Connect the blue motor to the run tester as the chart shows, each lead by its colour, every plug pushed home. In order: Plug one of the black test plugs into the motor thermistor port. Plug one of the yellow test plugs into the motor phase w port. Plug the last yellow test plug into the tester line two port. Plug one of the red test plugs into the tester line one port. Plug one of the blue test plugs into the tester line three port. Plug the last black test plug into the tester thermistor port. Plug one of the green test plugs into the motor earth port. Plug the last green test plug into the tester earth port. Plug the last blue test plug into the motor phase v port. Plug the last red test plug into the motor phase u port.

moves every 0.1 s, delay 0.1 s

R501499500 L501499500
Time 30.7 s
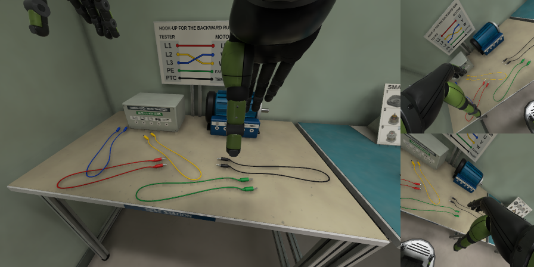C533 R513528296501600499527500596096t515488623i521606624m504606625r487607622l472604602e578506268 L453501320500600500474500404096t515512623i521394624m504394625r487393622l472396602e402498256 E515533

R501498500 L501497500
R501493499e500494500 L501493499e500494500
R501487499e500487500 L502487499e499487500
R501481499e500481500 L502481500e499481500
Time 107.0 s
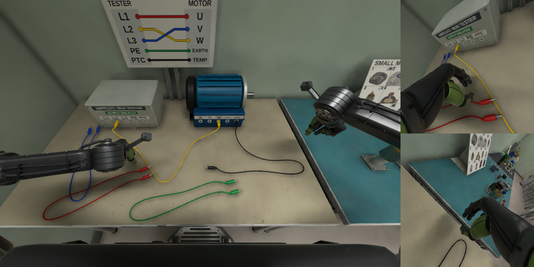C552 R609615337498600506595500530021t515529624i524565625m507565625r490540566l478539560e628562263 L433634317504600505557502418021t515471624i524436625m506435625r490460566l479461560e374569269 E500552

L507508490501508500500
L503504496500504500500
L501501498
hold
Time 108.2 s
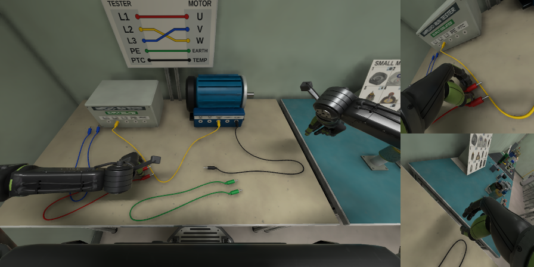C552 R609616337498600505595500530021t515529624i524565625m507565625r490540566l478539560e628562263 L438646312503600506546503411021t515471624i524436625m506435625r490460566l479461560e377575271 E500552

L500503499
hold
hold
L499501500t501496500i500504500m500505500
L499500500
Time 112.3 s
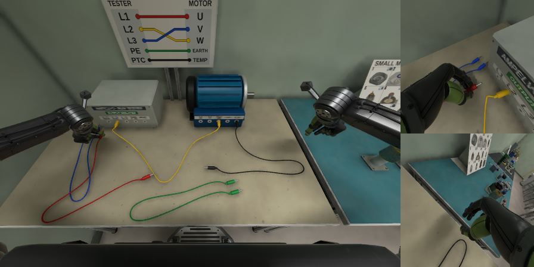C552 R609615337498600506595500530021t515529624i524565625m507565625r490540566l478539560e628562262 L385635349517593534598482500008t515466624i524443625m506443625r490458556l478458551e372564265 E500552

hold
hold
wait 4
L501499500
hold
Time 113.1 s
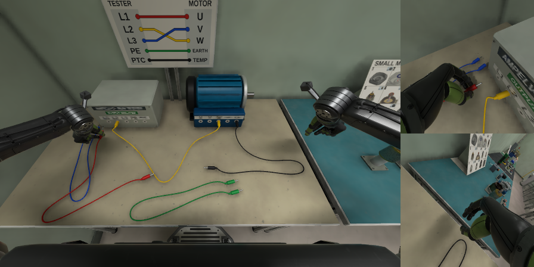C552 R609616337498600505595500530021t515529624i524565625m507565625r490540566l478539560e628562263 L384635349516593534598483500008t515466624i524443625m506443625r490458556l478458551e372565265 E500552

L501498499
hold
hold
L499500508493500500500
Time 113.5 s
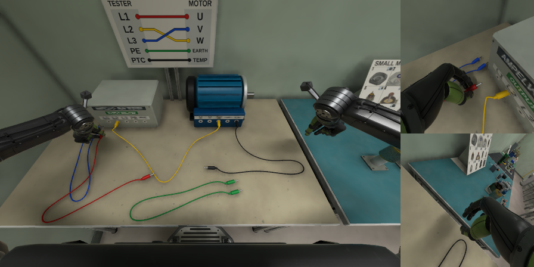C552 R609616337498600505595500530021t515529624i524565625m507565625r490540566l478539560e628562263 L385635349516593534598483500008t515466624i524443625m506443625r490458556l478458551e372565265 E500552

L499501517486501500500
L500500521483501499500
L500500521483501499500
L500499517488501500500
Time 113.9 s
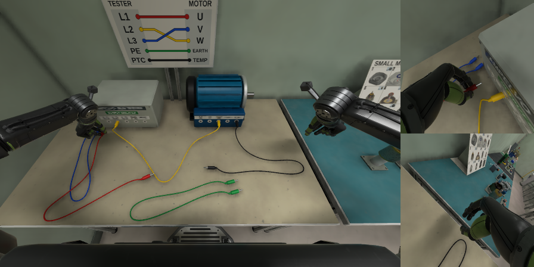C552 R609615337498600505595500530021t515529624i524565625m507565625r490540566l478539560e628562263 L384636355517597518598482503008t515466624i524443625m506443625r490458556l478458551e378566276 E500552

L500499512494501500500
L500498507
L500499505
L500499504
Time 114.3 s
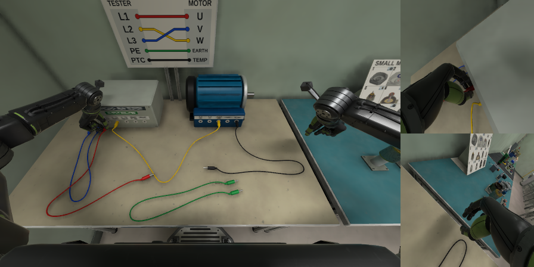C552 R609616337498600505595500530021t515529624i524565625m507565625r490540566l478539560e628562262 L384636360518598506598482503008t515466624i524443625m506443625r490458556l478458551e384567284 E500552

L500499503
L500499502
L500499501
L500499500
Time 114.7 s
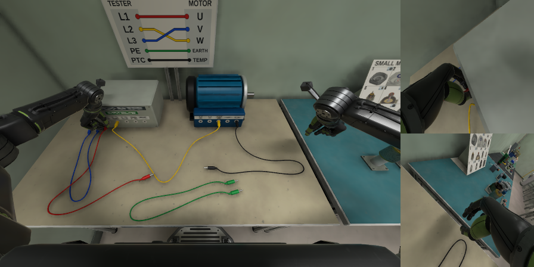C552 R609616337498600505595500530021t515529624i524565625m507565625r490540566l478539560e628562262 L384636362518598506598482503008t515466624i524443625m506443625r490458556l478458551e386567286 E500552

hold
hold
L500499502t502479492i497511496m500511494r499499500
L500499504t502477491i497512495m500512494
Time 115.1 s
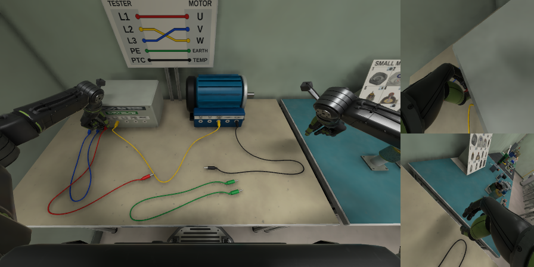C552 R609615337498600506595500530021t515529624i524565625m507565625r490540566l478539560e628562262 L384636363518598506598482503008t515466624i524443625m506443625r490458556l478458551e386567286 E500552

L500498505t502475490i497513495m499513493
L501498504500499500500t503475490m499512494
L501498503
hold
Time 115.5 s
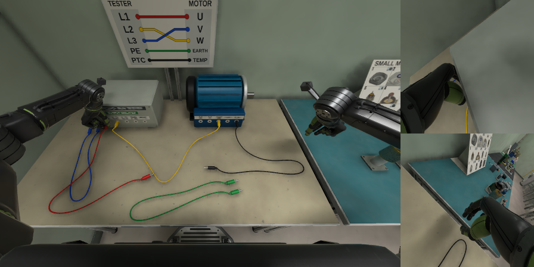C552 R609615337498600506595500530021t515529624i524565625m507565625r490540566l478539560e628562263 L384636364518598506598482504007t514466624i522443625m506443625r489457556l478458551e388567288 E500552

hold
hold
L501499502501500500500t504472488i498514494m498514493
L501498503502499500500t505470486i498515493m498515492
L501498504502499500500t505469486
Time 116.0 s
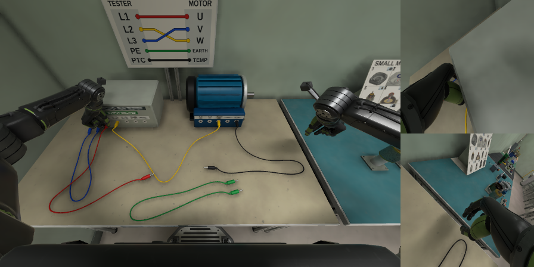C552 R609616337498600506595500530021t515529624i524565625m507565625r490540566l478539560e628562263 L384636365518598506598482505007t514466624i522444625m507443625r489457556l478458551e388567288 E500552

L501498505502499500500
L502498508503499500500i498515494m499516492
L502498511503499500500
L502498511
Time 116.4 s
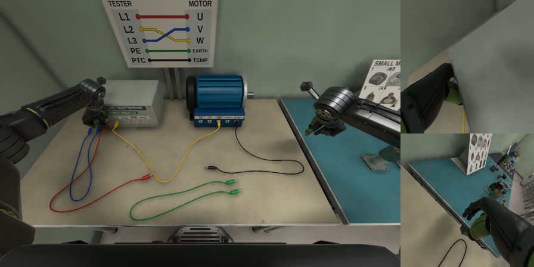C552 R609615337498600506595500530021t515529624i524565625m507565625r490540566l478539560e628562263 L384636367517598509598482506006t512465624i523445625m508443625r489457556l478458551e389568290 E500552

L503498509t509469486i497513495
L504498503502502500500
L503498498
L502499496502503499500t510469486i498513494
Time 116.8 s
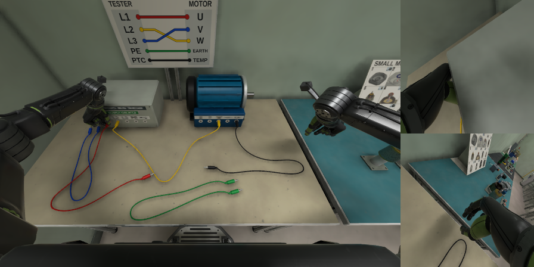C552 R609616338498600506595500530021t515529624i524565625m507565625r490540566l478539560e628562263 L384636368516598510598483506005t511465624i522445625m510444624r489457556l478458551e390568291 E500552

L502499495501503499500
L502499496e497495497
L502499497500501500500t508470486m495516491e500497501
hold
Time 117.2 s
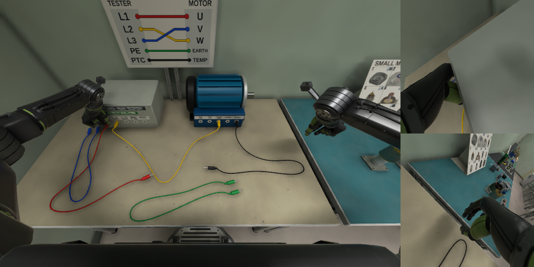C552 R609615337498600505595500530021t515529624i524565625m507565625r490540566l478539560e628562262 L384636367517598511598482503005t514464624i523444625m510444625r489457556l478458551e388566287 E500552

Lt507475489i498513495
L500499499500500500500t505483493i499508496m495514492
Lt500492497i500503499m496507497r500500501l501500501
L502503499t499499500i500501500m498501500r500501502l501501502
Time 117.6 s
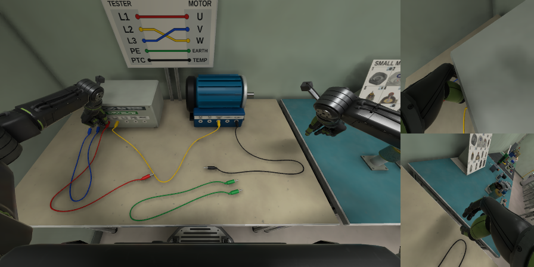C552 R609615337498600506595500530021t515529624i524565625m507565625r490540566l478539560e628562263 L383635367517598511598483503000t517456621i523448624m508448623r489457556l478458551e387566288 E500552

Lt499497499i499504499m500499501r500501503l501501503
Lt500495499m500500501
Li499505498
Lt500497499i499503499m500499502r500500501
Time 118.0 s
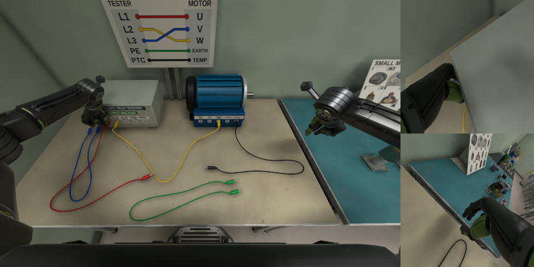C552 R609616337498600506595500530021t515529624i524565625m507565625r490540566l478539560e628562263 L384635367517598511598483502000t516456622i523447624m505451621r490458559l479459554e387566288 E500552

Lt500501500i499500500m501495502r500500502l500500501
Lt499509501i500493500m501489503r500501504l500500502
Lt499514502i501489501m501485504r500501505l501502504
Li501489501m501484505r500501504
Lm501482506r500501503l500501503
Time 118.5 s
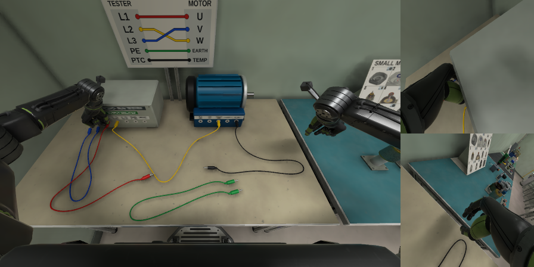C552 R609616337498600506595500530021t515529624i524565625m507565625r490540566l478539560e628562263 L384635367517598511598483502003t516463623i523442625m506449621r490459563l479460556e387566288 E500552

Lm501482506
Lm501481506
Lm500497501
L499497498m500504499
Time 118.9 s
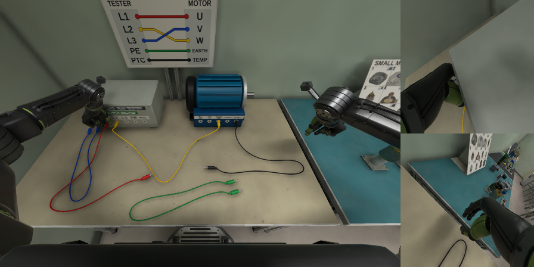C552 R609616337498600505595500530021t515529624i524565625m507565625r490540566l478539560e628562262 L384636367517598511598483502023t515471624i524435626m507430626r490460566l478461559e387567288 E500552

L499492497m499507499
L499481494
L496472489500500501500
L487480479499499503500
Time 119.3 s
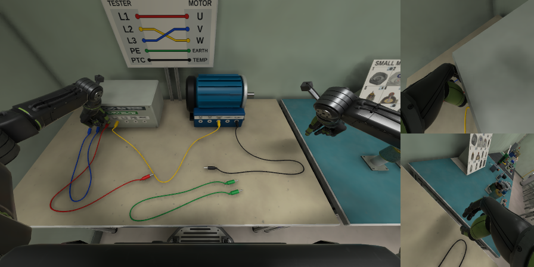C552 R609615337498600505595500530021t515529624i524565625m507565625r490540566l478539560e628562262 L384632366517598511598483503021t515471624i524435626m506434626r490460566l478461559e386565286 E500552

L478495469498497506500
L473504465498497507500
L473506465498497507500
L475511467498497507500
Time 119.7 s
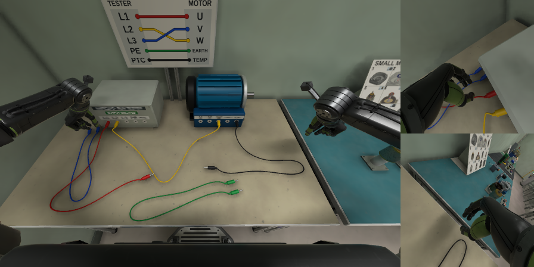C552 R609615337498600506595500530021t515529624i524565625m507565625r490540566l478539560e628562262 L375628354509599509599490506021t515471624i524435626m506435626r490460566l478461559e379563277 E500552

L478516470498496507500e491500484
L483518477498497506500
L489517485498498505500
L494512491
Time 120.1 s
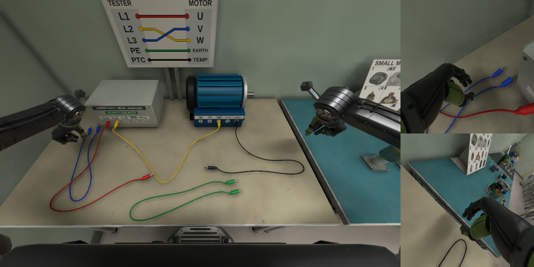C552 R609615337498600505595500530021t515529624i524565625m507565625r490540566l478539560e628562263 L365634342499600507599501511021t515471624i524435626m506435626r490460566l478461559e374563270 E500552

L498505496
L500501498500499501500
hold
L500499499500500500500
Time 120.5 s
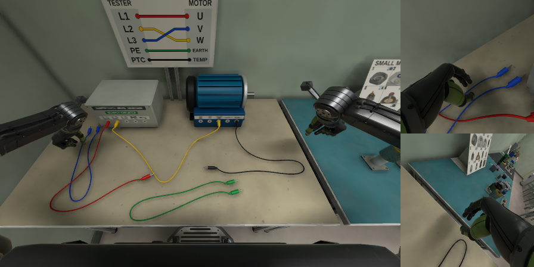C552 R609615337498600505595500530021t515529624i524565625m507565625r490540566l478539560e628562263 L364638340496600506599504512021t515471624i524435626m506435626r490460566l478461559e374564269 E500552

hold
hold
hold
L497506506499498498500
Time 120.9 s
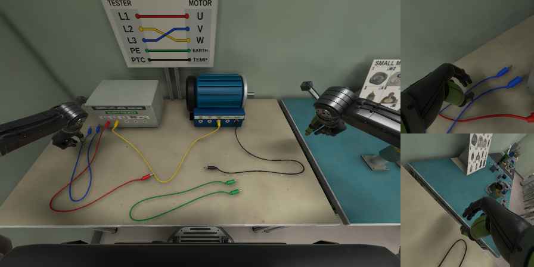C552 R609615337498600506595500530021t515529624i524565625m507565625r490540566l478539560e628562263 L363638340496600506599504512021t515471624i524435626m506435626r490460566l478461559e374564270 E500552

L494513512498497496500
L496515509498498496500
L499512502
L500509499
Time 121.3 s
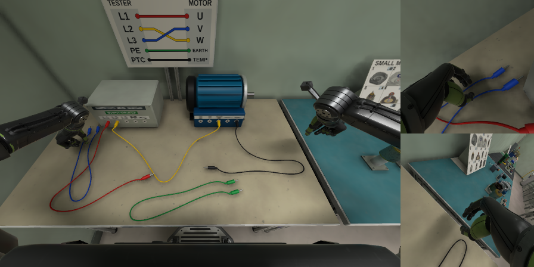C552 R609615337498600505595500530021t515529624i524565625m507565625r490540566l478539560e628562262 L362644343500600503599499515021t515471624i524435626m506435626r490460566l478461559e377567274 E500552

L500506498
L500504499
L500502500
L501501500
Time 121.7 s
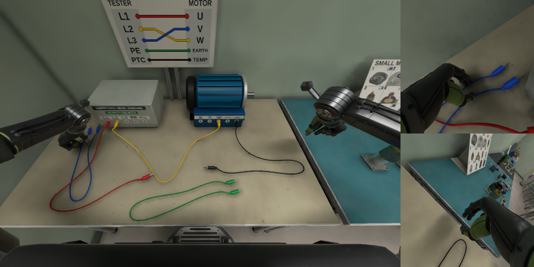C552 R609615337498600506595500530021t515529624i524565625m507565625r490540566l478539560e628562263 L362646343500600503599500515021t515471624i524435626m506435625r490460566l478461559e378568275 E500552

Lm501500500
hold
Lm501500500
hold
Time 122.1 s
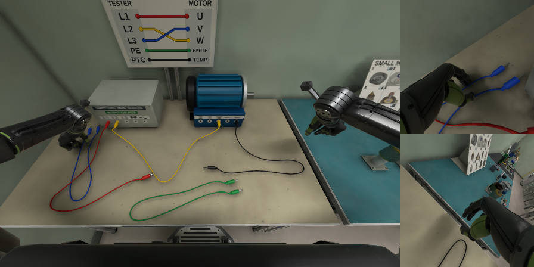C552 R609615337498600506595500530021t515529624i524565625m507565625r490540566l478539560e628562263 L362646343500600503599500515021t515471624i524435626m506435625r490460566l478461559e378568275 E500552

hold
L500501497
L500501492500501500500
L499501482500503500500t499500501
L497501472500505500500
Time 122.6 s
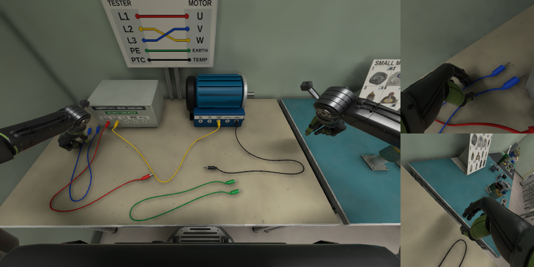C552 R609615337498600505595500530021t515529624i524565625m507565625r490540566l478539560e628562263 L362646342500600503599500515020t516471624i524435626m507436625r490460566l478461559e377568274 E500552

L496500465500506500500t497501501
L496499464500507500500t499500500
L496499466500507500500
L497499469500506500500
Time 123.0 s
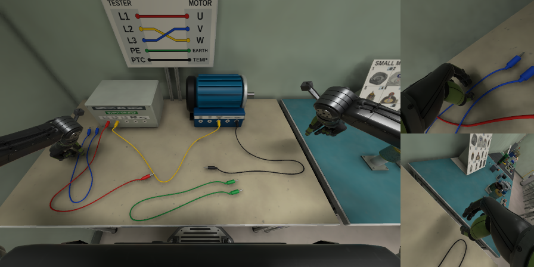C552 R610615337498600506595500530021t515529624i524565625m507565625r490540566l478539560e628562263 L360647327500600503600500505021t515471625i524435626m507435625r490460566l478461559e370565258 E500552

L498499475500505500500
L499499481499503500500
L499499489
L500499496500501499500
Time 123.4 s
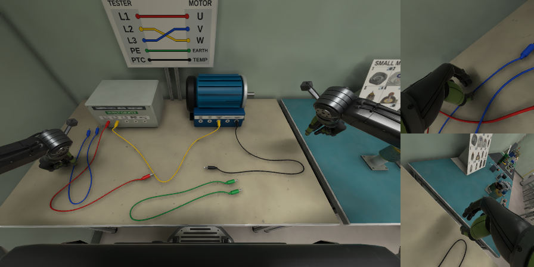C552 R609615337498600506595500530021t515529624i524565625m507565625r490540566l478539560e628562263 L359647319500600503600500499021t515471625i524435626m507435625r490460566l478461559e367563251 E500552

hold
L500499499500500500500
hold
L501494501
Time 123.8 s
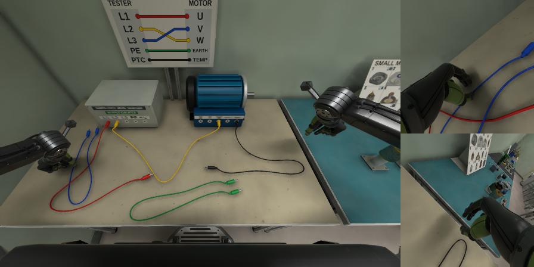C552 R609615337498600505595500530021t515529624i524565625m507565625r490540566l478539560e628562263 L359647318501600503600499498021t515471625i524435626m507435625r490460566l478461559e367562250 E500552

L502487504500499500500
L506483515501497501500
L510483528501495502500e507502527
L512488539501493502500e512503539
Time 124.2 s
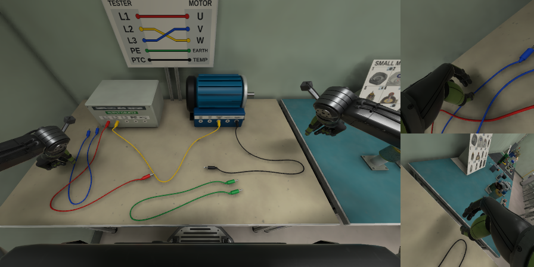C552 R609615338498600506595500530021t515529624i524565625m507565625r490540566l478539560e628562263 L361642323500600504600500501021t515471625i524435626m507435625r490460566l478461559e369563255 E500552

L514495545501492502500
L513503540501493502500
L511508530501495502500
L506511517501497501500
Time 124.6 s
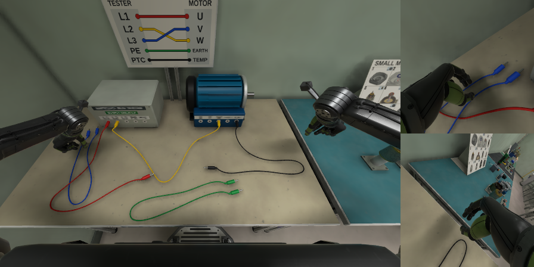C552 R609616337498600505595500530021t515529624i524565625m507565625r490540566l478539560e628562263 L365641338497600504599503510021t515471625i524435626m507435625r490460566l478461559e374565269 E500552

L503511507
L501509502501499500500
L500506500
L500504499
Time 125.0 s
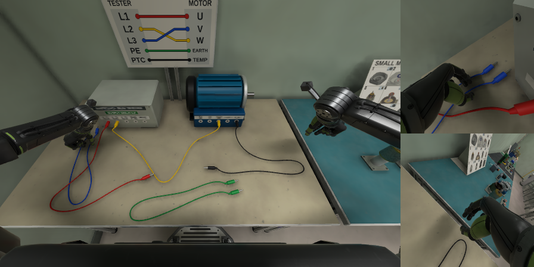C552 R609615337498600506595500530021t515529624i524565625m507565625r490540566l478539560e628562262 L367646344496600505599503514021t515471625i524435626m507435625r490460566l478461559e378569275 E500552

L500503499
hold
hold
hold
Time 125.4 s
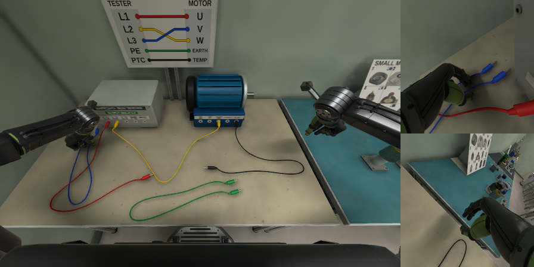C552 R609615337498600506595500530021t515529624i524565625m507565625r490540566l478539560e628562263 L367647344496600506599503514020t515471625i524435626m507435625r490460566l478461559e378569276 E500552

Lt500494500i500506500m499505500
hold
Lt500494500i500506500m500505500
Lt500492499i500506500m500505500
Lt500493499i500506500m500505500
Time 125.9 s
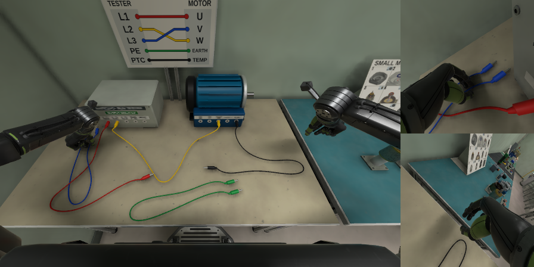C552 R609615337498600505595500530021t515529624i524565625m507565625r490540566l478539560e628562263 L367647344496600506599503514011t515467625i524441626m506441625r490460566l478461559e378569276 E500552

Lt500492499i500506500m500505500
Lt500494500i500506500m500505500
Lt500494500i500506499m500505500
Lt500494500i500506499m500505500
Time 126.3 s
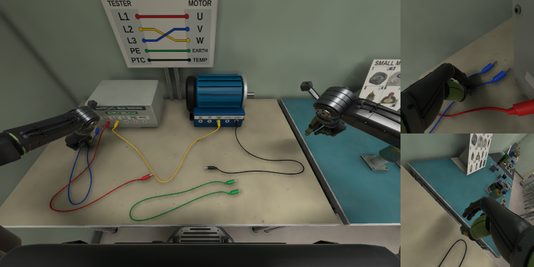C552 R609615337498600506595500530021t515529624i524565625m507565625r490540566l478539560e628562263 L367647344496600506599503514000t515461625i524448626m506446626r490460566l478461559e378569276 E500552

Lt500493499m500506500
L499502499t500494498i499502499m500502499
Lt501489496i498504498m500505497r500500499l501500499
Lt502484494i498506497m499506496r500500497l501500497
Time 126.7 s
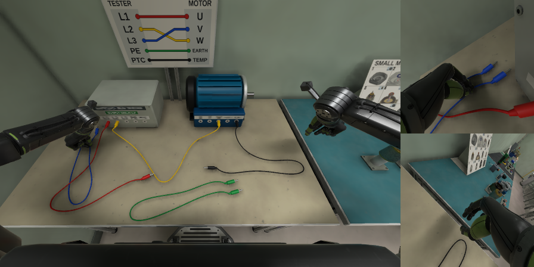C552 R609615337498600506595500530021t515529624i524565625m507565625r490540566l478539560e628562263 L367647344496600506599504514000t514459625i523454624m506450625r490460566l478461559e379569276 E500552

Lt502482494i498506498m499508497
Lm499507497r500500497
Lr500500497l501499498
L500501497m499507496l501499498
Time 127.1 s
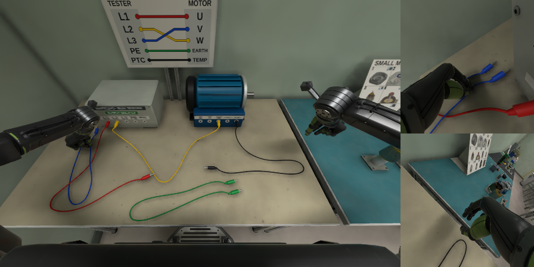C552 R609615337498600505595500530021t515529624i524565625m507565625r490540566l478539560e628562263 L367647344496600506599504514000t514457625i523454624m506450625r490460563l479461556e379569276 E500552

L500501494r500500497l500499498
L500501488r500499497l500500498
L501500479l500500498
L502500472r500499497l500499498
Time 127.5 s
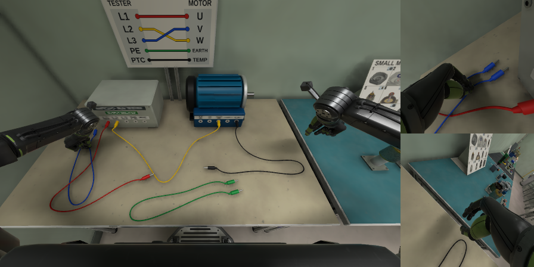C552 R609615337498600505595500530021t515529624i524565625m507565625r490540566l478539560e628562262 L367647340496600506599504514000t513457625i523454624m506450625r490460559l479460553e376569272 E500552

L502501469l500499498
L502501469r500499498
L502500470r500499499l500499499
L502501473
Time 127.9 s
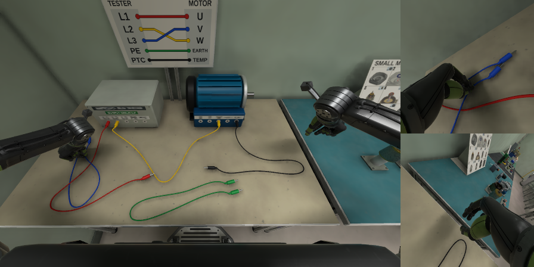C552 R609615337498600506595500530021t515529624i524565625m507565625r490540566l478539560e628562263 L368647329496600506599504514000t513457625i523454624m505450625r490459557l478459551e373567266 E500552

L501501479r500499499
L501501486r500499499
L500501492
hold
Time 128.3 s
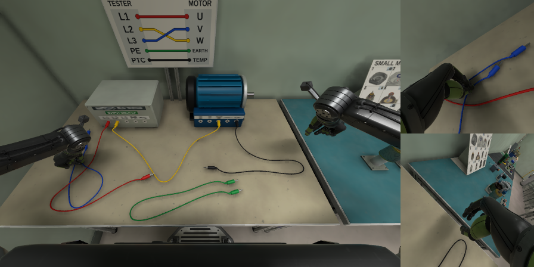C552 R609615337498600506595500530021t515529624i524565625m507565625r490540566l478539560e628562263 L369647322496600506599503514000t513457625i523454624m505450625r490458556l478458551e370566259 E500552

L500500498
hold
Lt503485495i498504499m500506497
L500498499t503498498i501493501m501496499r500500503l500501501
L500496500t502515500i501479502m501481502r500501504l501502506
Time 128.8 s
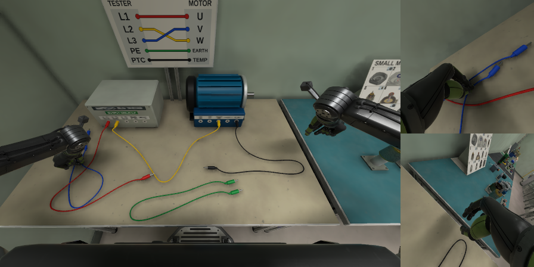C552 R609615337498600505595500530021t515529624i524565625m507565625r490540566l478539560e628562263 L369647322496600505599503514000t513457625i523453624m506450625r490458556l478458551e370566259 E500552

L500494500t502520500i502474501m500477500r500502508l501502505
L498490501t501524500i501478499m500480500r500501505l500501504
L493486504501501500500i499487499
L486485509500502500500r500500502l500500502e499492500
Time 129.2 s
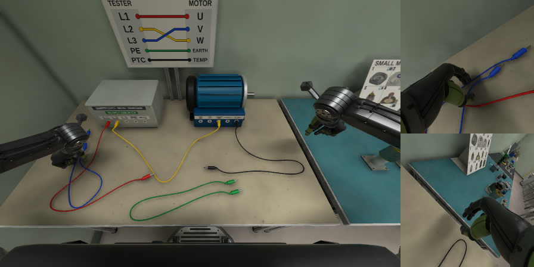C552 R609615337498600505595500530021t515529624i524565625m507565625r490540566l478539560e628562263 L368644322496600506599503514034t515477625i525429626m506427625r490459563l478460556e370565258 E500552

L478489513500504500500
L477493514500504500500i500499500r500500502
L484496509r500500502l500500502
L493498504500501501500
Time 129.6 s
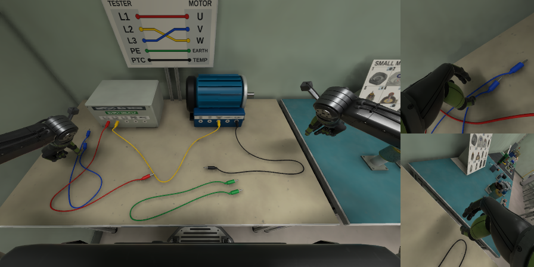C552 R609615337498600506595500530021t515529624i524565625m507565625r490540566l478539560e628562263 L360640328496600505600503509041t515482624i524425626m506425625r490459565l478460558e369563258 E500552

hold
hold
hold
Ll501501500
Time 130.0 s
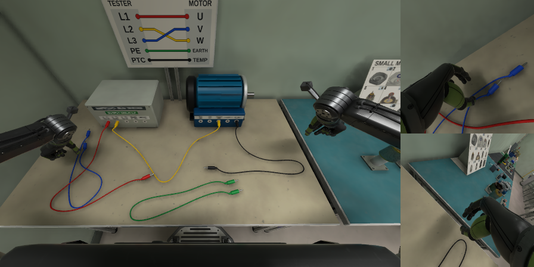C552 R609615337498600506595500530021t515529624i524565625m507565625r490540566l478539560e628562263 L359640328496600505600504508042t515482624i524425626m506425625r490459566l478460560e370563259 E500552

L500499504500502500500t500491500i500506500m500509500
L500497518500506500500t500489500m500510500
L500497532501510500500t500494500i500506500m500505500
L499498541501513500500t500497500i500506500m500504500
L498502542500514500500i500502500m500501500
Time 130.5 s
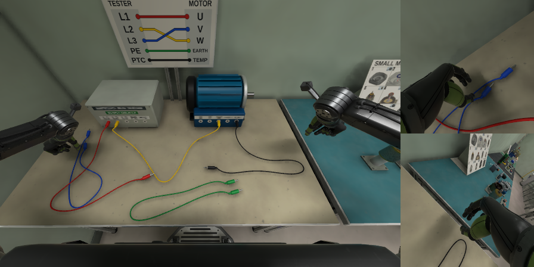C552 R609615337498600506595500530021t515529624i524565625m507565625r490540566l478539560e628562263 L359640336496600506600504500026t515473624i524431626m506433625r490459566l479461560e371564263 E500552

L499506536500512500500t501494499i500503499m500504499r500500498l500499499
L500509525501509500500t500499500m500501500r499500500l500499500
L500510513501505500500t500495499i500505499m500503499r500500499l500500499
L499510504t500501500i500499500m500500501r500500501l500500501
